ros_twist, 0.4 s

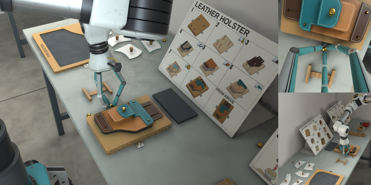R 406 -68 14, 4 -15 -99, -97 25 -8, 12, tips 0 -13 200, 11 6 200, -11 6 200. Base. Camera 133 -782 704, 36 67 -64, 88 -47 0

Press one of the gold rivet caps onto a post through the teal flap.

twist: {linear: {x: -0.005, y: 0.015, z: -0.002}, angular: {x: 0.00, y: 0.00, z: 0.00}}
gripper: {position: 0.000}
thumb: {thumb_x: 0.000, thumb_y: 0.003, thumb_z: -0.003}
index: {index_x: -0.006, index_y: -0.003, index_z: -0.004}
middle: {middle_x: 0.003, middle_y: -0.004, middle_z: -0.003}
cmd_vel: {linear: {x: 0.000, y: 0.000}, angular: {z: 0.000}}
